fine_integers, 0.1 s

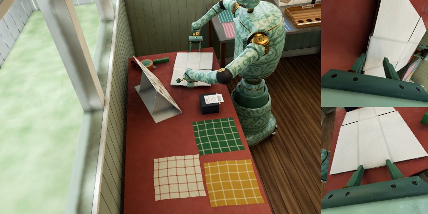R 408 -313 19, 15 80 -57, 98 -18 1, 64. L 479 118 38, -10 -58 -81, -13 -80 59, 51. Base. Camera 606 1687 1353, 6 -72 -70, -99 3 -11
40765,-31254,1886,-18136,-15148,-9533,6424,47932,11772,3769,25057,-2090,-680,5094,0,0,0

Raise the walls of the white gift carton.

40783,-31213,1816,-18148,-15158,-9537,6427,48132,12736,3621,25066,-1979,-650,4494,24,-13,-1
